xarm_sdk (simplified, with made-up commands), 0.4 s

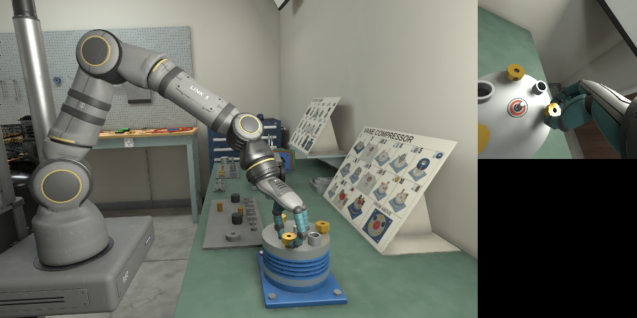R 504 -84 118, -1 3 -100, 59 -81 -3, 21, tips 13 22 105, 20 56 106, 5 56 105. Base. Camera 407 -560 368, 2 98 -20, 100 -3 -4
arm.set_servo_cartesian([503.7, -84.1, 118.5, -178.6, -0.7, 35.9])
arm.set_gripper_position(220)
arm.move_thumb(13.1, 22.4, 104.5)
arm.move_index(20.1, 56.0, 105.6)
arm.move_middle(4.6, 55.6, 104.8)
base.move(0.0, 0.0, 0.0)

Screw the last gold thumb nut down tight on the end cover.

arm.set_servo_cartesian([503.8, -84.0, 118.4, -179.5, 0.0, -28.9])
arm.set_gripper_position(67)
arm.move_thumb(14.4, 34.6, 101.4)
arm.move_index(19.3, 47.2, 103.5)
arm.move_middle(5.3, 48.7, 102.8)
base.move(0.1, 0.1, 0.0)
